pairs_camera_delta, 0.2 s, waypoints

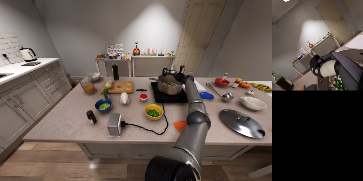R 246 -158 752, -85 -23 47, 52 -40 75, 0, tips 14 36 103, 17 47 105, 3 42 105, -10 45 101. Base. Head -51 35. Camera 1468, 0 -81 -58

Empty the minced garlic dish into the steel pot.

position x=+10 y=-5 z=-5 rotation rx=+2.0 ry=-7.7 rz=+10.8 thumb thumb_x=-4 thumb_y=+34 thumb_z=-23 index index_x=-1 index_y=-26 index_z=-15 middle middle_x=+2 middle_y=-16 middle_z=-11 ring ring_x=+0 ring_y=-3 ring_z=-1 | base forward=+0 left=+0 turn_left=+0.0
